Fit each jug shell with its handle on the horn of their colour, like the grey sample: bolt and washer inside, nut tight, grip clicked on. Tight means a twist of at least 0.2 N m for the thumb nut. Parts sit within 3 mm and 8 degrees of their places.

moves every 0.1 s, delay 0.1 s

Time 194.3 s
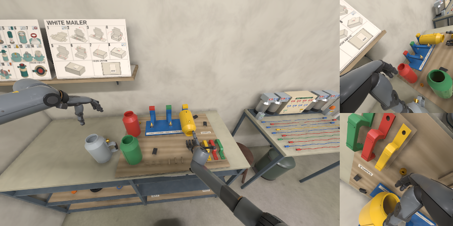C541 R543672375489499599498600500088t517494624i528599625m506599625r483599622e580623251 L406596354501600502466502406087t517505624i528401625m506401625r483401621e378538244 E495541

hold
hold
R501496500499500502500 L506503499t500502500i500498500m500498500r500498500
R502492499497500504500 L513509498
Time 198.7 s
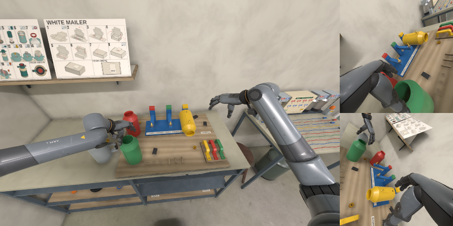C541 R573603369498598519424486564088t517494624i528599625m506599625r483599622e611596268 L443632350500600501460501408091t517507624i529399625m506399625r483400621e381559257 E495541

R506488499490516502500
R507489499490516501500
R506492500491515500500
R505494500493513500500
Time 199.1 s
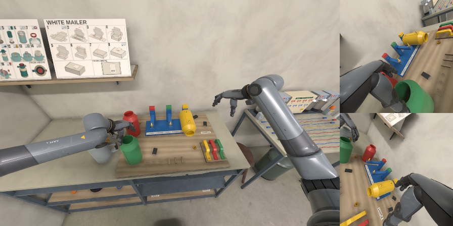C541 R575598368499600505441495581088t517494624i528599625m506599625r483599622e612592271 L443632350500600501460501408091t517507624i529399625m506399625r483400621e381559257 E495541

R504496500495509500500
R503499499497506500500
R502500499498503500500
hold
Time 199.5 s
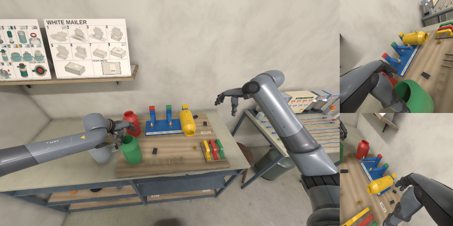C541 R577597368499600499450500587088t517494624i528599625m506599625r483599622e612591272 L443632350500600501460501408091t517507624i529399625m506399625r483400621e381559257 E495541

hold
hold
L500503500
L500507500
L499513500
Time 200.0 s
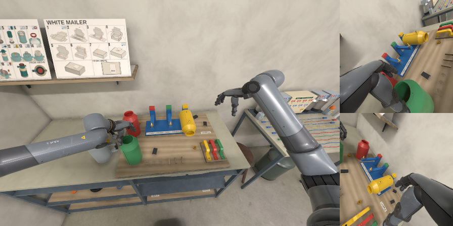C541 R577597368499600499450500587088t517494624i528599625m506599625r483599622e612591272 L443633350500600501460500408091t517507624i529399625m506399625r483400621e381560258 E495541

L499516500
L500518500
L500517500
L500512500
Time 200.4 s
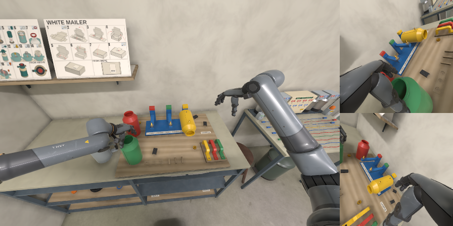C541 R577597368499600499450500587088t517494624i528599625m506599625r483599622e612591272 L442640350500600501460500408091t517507624i529399625m506399625r483400621e382564258 E495541

L500507499
R500500500
L500500500
hold
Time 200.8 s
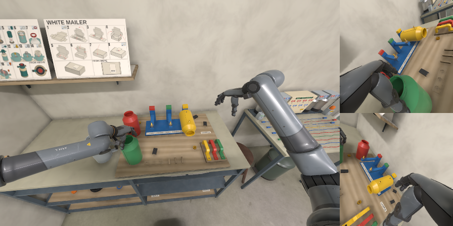C541 R577598368499600499450500587088t517494624i528599625m506599625r483599622e612591272 L442642350500600501460501408091t517507624i529399625m506399625r483400621e382565258 E495541

Lt500495500i500505500m500505500r500504500
hold
Li500504500m500505500r500504500
Lt500497500i500504500m500505500r500504500
Lt500496500i500504500m500505500r500504500
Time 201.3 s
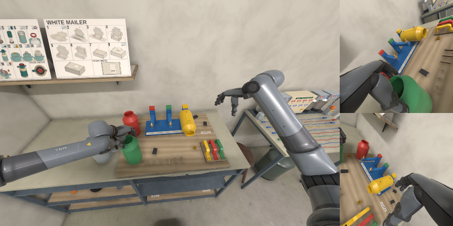C541 R577598368499600499450500587088t517494624i528599625m506599625r483599622e612591272 L442642350500600501460501408080t517502624i528405625m506405625r483404621e382565258 E495541

Lt500496500i500504500m500505500r500504500
Lt500496500i500504500m500505500r500504500
Lt500496500i500504500m500505500r500504500
Lt500496500i500504500m500501500r500504500
Lt500496500i500504500m500499500r500504500
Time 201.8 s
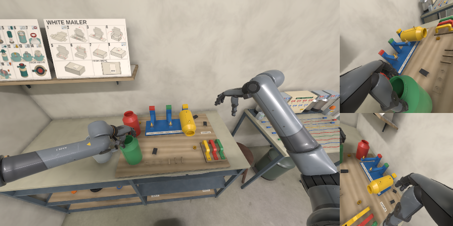C541 R577598368499600499450500587088t517494624i528599625m506599625r483599622e612591272 L442642350500600501460501408067t517496624i527412625m506412625r484411621e382565258 E495541

Lt500496500i500504500r500504500
Lt500496500i500504500r500505500
Lt500501500i500504500r500505500
Lt500490500i500505500m500503500
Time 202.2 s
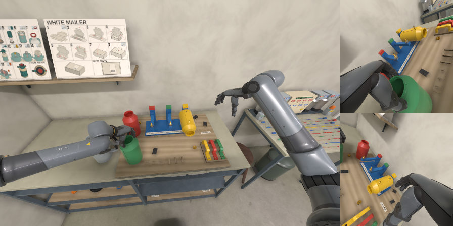C541 R577597368499600499450500587088t517494624i528599625m506599625r483599622e612591272 L442642350500600501460501408065t517494624i527415625m506410625r484416621e382565258 E495541

Lt502467495i499517498m500510499
Lt504447485i498528495m500516498
Lt506444481i497532493m500518497
Lt507444479i497535492m500522496r501509499
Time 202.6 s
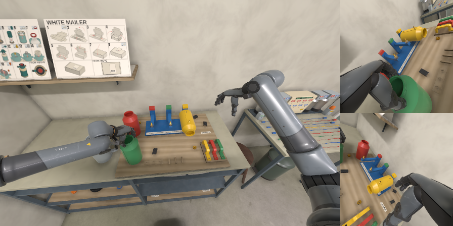C541 R577597368499600499450500587088t517494624i528599625m506599625r483599622e612591272 L442642350500600501460501408059t515489624i527416625m506411625r484417621e382565258 E495541

Li497535491m500523496
hold
Lt508444478
L500498500
L500494500
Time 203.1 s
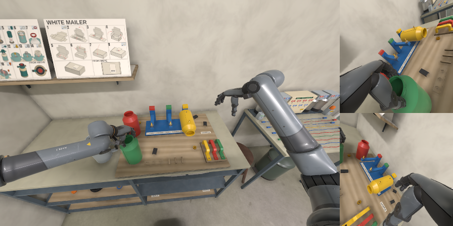C541 R577598368499600499450500587088t517494624i528599625m506599625r483599622e612591272 L442642350499600501460500408059t515489624i527417625m506411625r484418621e382565258 E495541

L500489499501501500500
L499484497502503500500
L498483493504507501500
L496486491507511501500
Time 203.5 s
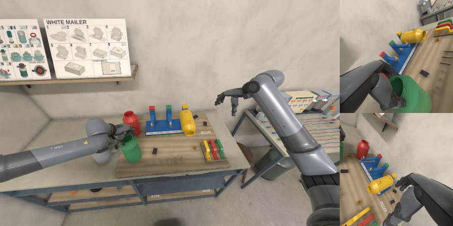C541 R577598368499600499450500587088t517494624i528599625m506599625r483599622e612591272 L442637349499600504456503410059t515489624i527417625m506411625r484418621e380561256 E495541

L495492489509513502500
L495497488510514502500
L496499488510515503500t509444478r500509499
L496501488510516504500
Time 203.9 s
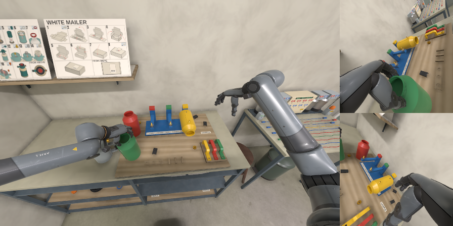C541 R577597368499600499450500587088t517494624i528599625m506599625r483599622e612591272 L440635345498598519438513423059t516490624i527417625m506411625r484419621e378557249 E495541

L497501488510516504500
L498501488510515504500
L498503489510515505500
L499503489510515506500
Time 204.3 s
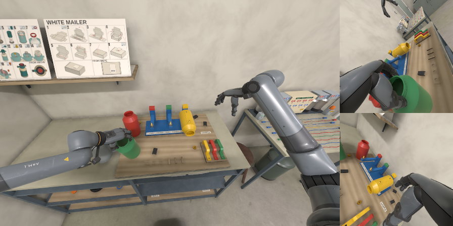C541 R577598368499600499450500587088t517494624i528599625m506599625r483599622e612591272 L438635340497594534421519442059t518490624i527417625m506412625r484420621e376555244 E495541

L500504490510515507500
L502504490510514507500
L503504491510514508500
L504504491510514508500
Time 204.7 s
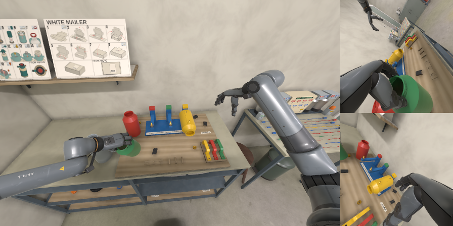C541 R577598368499600499450500587088t517494624i528599625m506599625r483599622e612591272 L439637337496587548408516463059t518490624i527417625m506412625r484420621e376556240 E495541

L505504492510513509500
L507504492510513509500
L508504493511513510500
L510504493511512510500
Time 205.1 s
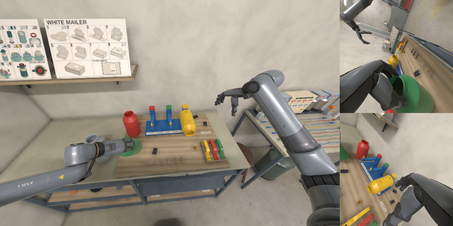C541 R577598368499600499450500587088t517494624i528599625m506599625r483599622e612591272 L442639334495578562401506484059t519490624i527416625m506412625r484420621e376559238 E495541

L512505494510512511500
L513505494510512511500
L515504495510511511500
L517505496510510512500
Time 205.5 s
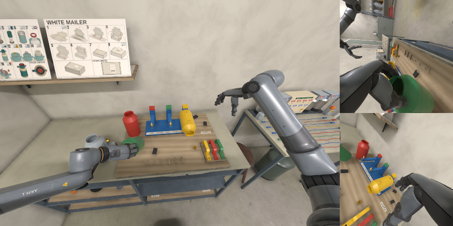C541 R577598368499600499450500587088t517494624i528599625m506599625r483599622e612591272 L447641332494568573400491501059t519490624i527416625m506412625r484420621e376563238 E495541

L518505497511510513500t504444478m500521496r500508499
L519505497510510513500
L521505497510510513500
L523504498510509514500e506511517
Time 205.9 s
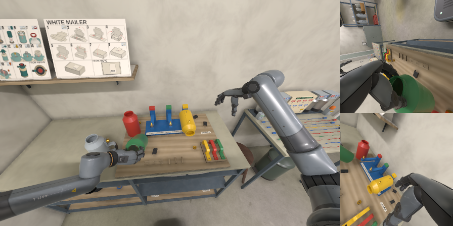C541 R577597368499600499450500587088t517494624i528599625m506599625r483599622e612591272 L455643331494555583405470513059t517490624i527417625m506412625r484420621e378568242 E495541

L525505498510508514500e508513520
L526505499510508514500
L527505500510507514500
L528504500510506515500
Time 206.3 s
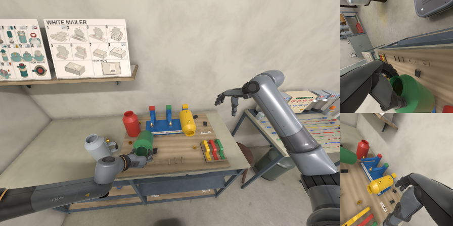C541 R577598368499600499450500587088t517494624i528599625m506599625r483599622e612591272 L467645331494541591416449517059t517490624i527417624m506412625r484419621e382575252 E495541

L529505500510506515500
L530506501510506515500
L531505502510505516500
L532505502510504516500
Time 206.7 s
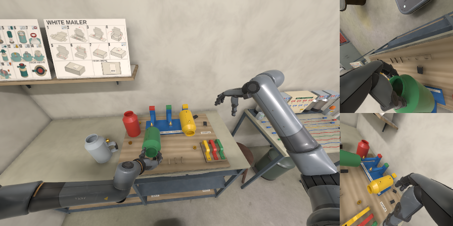C541 R577598368499600499450500587088t517494624i528599625m506599625r483599622e612591272 L480647332493526596432428515059t517490624i527417624m506412625r484419621e391585263 E495541

L533506502510503516500
L534506502510503516500
L535506502510503516500
L535508503510502516500
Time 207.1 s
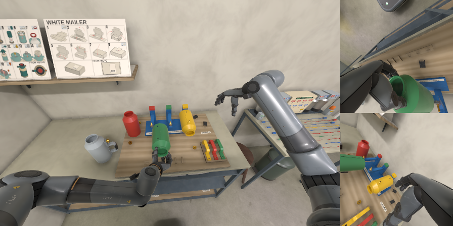C541 R577598368499600499450500587088t517494624i528599625m506599625r483599622e612591272 L494650334493510599452412506059t517490624i527417624m506412625r484419621e406595273 E495541

L533512503510501515500
L529517503509501513500e543516512
L522518502506500510500
L514515501504500506500
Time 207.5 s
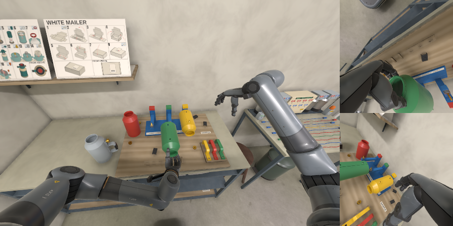C541 R577598368499600499450500587088t517494624i528599625m506599625r483599622e611591272 L507656335493496600470405495059t517490624i527417625m506412625r484419621e424603278 E495541

L507511499
hold
hold
L499499500501500500500
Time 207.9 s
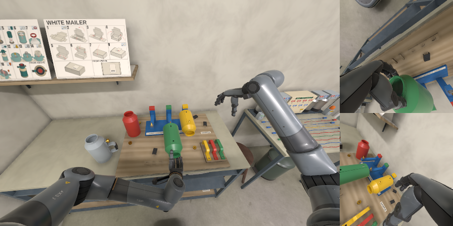C541 R577598368499600499450500587088t517494624i528599625m506599625r483599622e612591272 L509659335494495600472404494059t517490624i527417624m506412625r484419621e428604278 E495541

hold
hold
L500500503501501501500
L499500507
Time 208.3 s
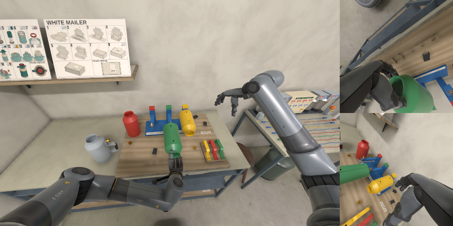C541 R577598368499600499450500587088t517494624i528599625m506599625r483599622e612591272 L509659336494495600473404493059t517490624i527417624m506412625r484419621e427604278 E495541

L498500513500501500500
L497501520500502500500
L496503528
L496504535
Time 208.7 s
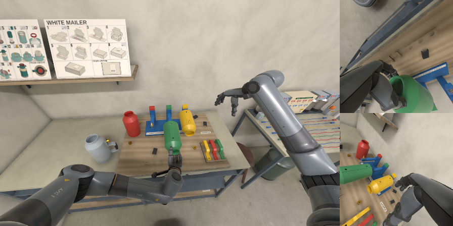C541 R577598368499600499450500587088t517494624i528599625m506599625r483599622e612591272 L507660344496495600473404494059t517490624i527417624m506412625r484419621e428602280 E495541

L497503538
L497503538500501500500
L496502537
L496501536t507443478i497534492
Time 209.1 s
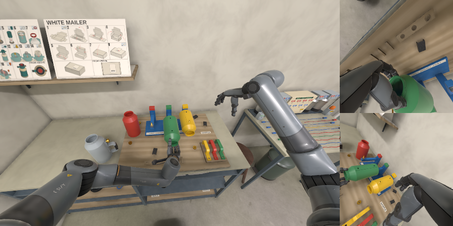C541 R577598368499600499450500587088t517494624i528599625m506599625r483599622e612591272 L506661361497496600473404495059t517490624i527417625m506412625r484419621e431600284 E495541

L496501536
L497500535
L497500531e513494508
L497500527
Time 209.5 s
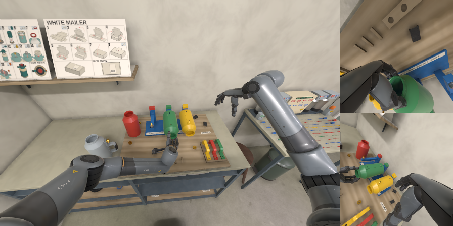C541 R577598368499600499450500587088t517494624i528599625m506599625r483599622e612591272 L505661376497496600473404495059t517490624i527417625m506412625r484419621e437597287 E495541

L498500519
L499499512501500500500
hold
hold
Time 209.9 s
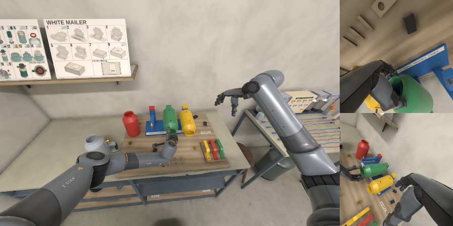C541 R577598368499600499450500587088t517494624i528599625m506599625r483599622e612591272 L504662382497495600473404495059t517490624i527417625m506412625r484419621e440597288 E495541

hold
L499500500
hold
L500500499
